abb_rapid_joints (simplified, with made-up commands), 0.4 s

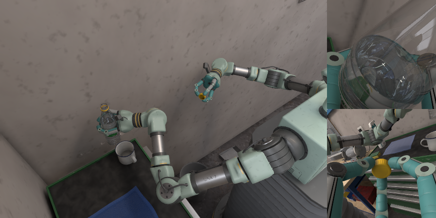R joints 63 10 -60 69 -61 82 -136, 472 145 220, -46 89 3, 47 27 -84, 26, tips 0 -20 146, 17 11 146, -19 12 146. L joints 37 57 -23 105 138 103 3, 577 610 244, 59 79 -16, 49 -19 85, 15, tips 0 15 142, 18 -9 141, -11 -5 141. Torso joints 472. Camera -119 718 1041, 57 -34 -75, -56 -83 -4
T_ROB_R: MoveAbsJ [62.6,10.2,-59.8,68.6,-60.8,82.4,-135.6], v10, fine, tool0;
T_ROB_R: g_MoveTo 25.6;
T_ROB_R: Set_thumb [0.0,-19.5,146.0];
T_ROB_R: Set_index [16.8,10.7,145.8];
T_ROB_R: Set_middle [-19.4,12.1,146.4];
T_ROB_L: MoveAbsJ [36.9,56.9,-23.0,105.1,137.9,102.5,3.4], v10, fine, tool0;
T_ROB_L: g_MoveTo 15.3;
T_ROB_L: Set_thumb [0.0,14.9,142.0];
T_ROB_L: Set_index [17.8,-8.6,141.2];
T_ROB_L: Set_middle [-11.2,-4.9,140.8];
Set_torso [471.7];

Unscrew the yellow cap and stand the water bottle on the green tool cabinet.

T_ROB_R: MoveAbsJ [56.0,9.3,-56.5,70.2,-56.9,78.9,-136.0], v80, fine, tool0;
T_ROB_R: g_MoveTo 10.8;
T_ROB_R: Set_thumb [-1.0,-7.3,140.1];
T_ROB_R: Set_index [1.8,3.2,137.9];
T_ROB_R: Set_middle [0.6,0.0,135.4];
T_ROB_L: MoveAbsJ [35.6,60.8,-16.1,88.1,151.1,79.4,10.8], v300, fine, tool0;
T_ROB_L: g_MoveTo 0.0;
T_ROB_L: Set_thumb [1.0,12.0,140.2];
T_ROB_L: Set_index [2.9,3.9,134.0];
T_ROB_L: Set_middle [-3.7,-14.7,139.5];
